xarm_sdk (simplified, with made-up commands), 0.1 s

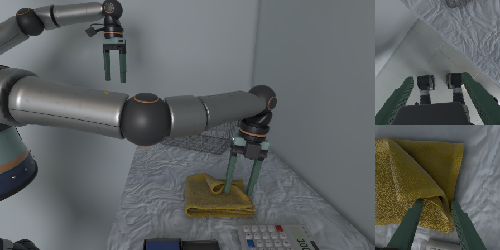R 458 -534 41, -8 11 -99, 63 -76 -14, 46. L 474 -5 271, 0 0 -100, 0 -100 0, 80. Camera -75 -805 361, 74 62 -26, 65 -76 3
right.set_servo_cartesian([457.6, -534.3, 40.7, -172.0, -0.6, 39.6])
right.set_gripper_position(487)
left.set_servo_cartesian([473.9, -5.1, 271.4, 180.0, 0.0, 0.1])
left.set_gripper_position(850)

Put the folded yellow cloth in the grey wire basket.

right.set_servo_cartesian([459.1, -537.1, 60.7, -171.9, -0.6, 39.5])
right.set_gripper_position(519)
left.set_servo_cartesian([474.0, -5.0, 271.5, 180.0, 0.0, 0.1])
